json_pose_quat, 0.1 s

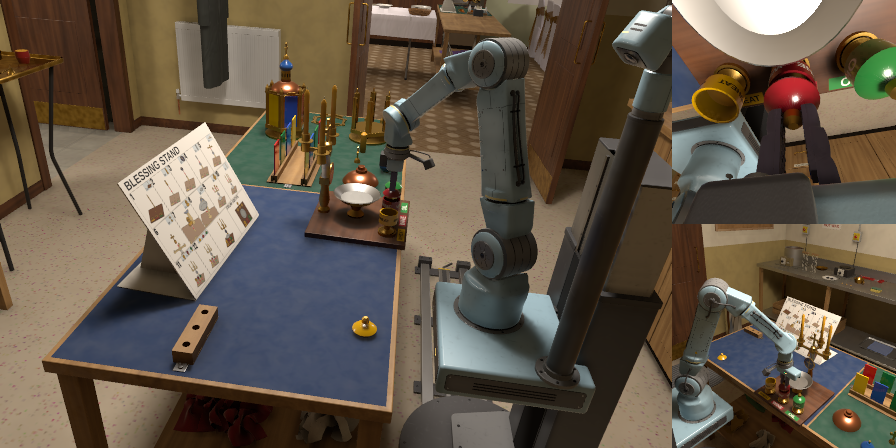R 323 -286 127, 0 0 -100, -3 -100 0, 14. Base. Camera 331 1065 731, 9 -87 -48, -99 -14 6
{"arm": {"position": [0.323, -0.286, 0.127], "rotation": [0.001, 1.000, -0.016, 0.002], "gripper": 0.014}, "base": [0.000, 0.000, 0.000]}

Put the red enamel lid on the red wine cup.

{"arm": {"position": [0.323, -0.286, 0.124], "rotation": [0.002, 1.000, -0.016, -0.002], "gripper": 0.008}}
